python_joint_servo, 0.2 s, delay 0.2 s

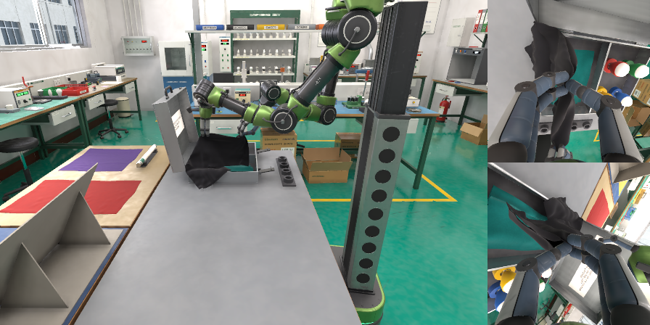R joints -36 1 119 -16 -111 -10, 498 24 231, 69 32 -65, 41 57 71, 0, tips 0 -4 141, 12 6 144, -12 7 144. L joints -7 30 82 45 -87 115, 667 50 233, 11 -15 -98, 19 -97 17, 0, tips 0 4 141, 12 -8 145, -12 -7 144. Torso joints 718. Base. Camera 270 1318 634, 16 -91 -39, -99 -17 -1
right.servo_j([-0.635, 0.026, 2.077, -0.280, -1.945, -0.173])
right.gripper.move(0.000)
right.move_thumb(0.000, -0.004, 0.141)
right.move_index(0.012, 0.006, 0.144)
right.move_middle(-0.012, 0.007, 0.144)
left.servo_j([-0.126, 0.516, 1.426, 0.785, -1.527, 2.000])
left.gripper.move(0.000)
left.move_thumb(0.000, 0.004, 0.141)
left.move_index(0.012, -0.008, 0.145)
left.move_middle(-0.012, -0.007, 0.144)
torso.move(0.718)
base.move(0.000, 0.000, 0.000)

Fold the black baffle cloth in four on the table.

right.servo_j([-0.811, 0.144, 2.144, -0.486, -1.943, -0.554])
right.move_thumb(0.000, 0.014, 0.131)
right.move_index(0.012, -0.009, 0.136)
right.move_middle(-0.012, -0.009, 0.136)
left.servo_j([-0.006, 0.608, 1.565, 0.785, -1.860, 2.094])
left.move_thumb(0.000, -0.013, 0.131)
left.move_index(0.012, 0.009, 0.136)
left.move_middle(-0.012, 0.008, 0.137)
